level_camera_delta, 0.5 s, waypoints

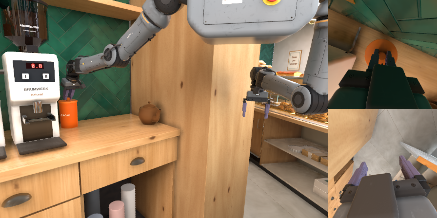R 472 214 1029, 0 100 0, 96 0 -29, 94. L -575 163 1221, -40 87 30, 59 0 81, 22. Base. Camera 346, 0 18 98, 100 -2 0

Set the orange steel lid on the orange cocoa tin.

R500500500 L500501500500500500518 B500500500
